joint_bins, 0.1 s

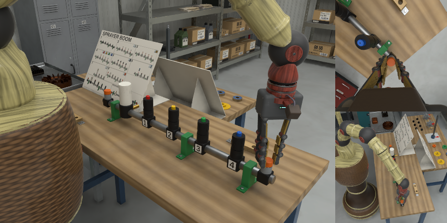R joints 37 37 30 71 0 43 -97, 569 -398 117, -1 0 -100, 87 -49 -1, 26. Torso joints 313. Base. Camera -4 -799 558, 50 75 -43, 83 -55 0

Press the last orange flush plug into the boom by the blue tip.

128 128 128 128 128 128 128 83 128 128 128 128
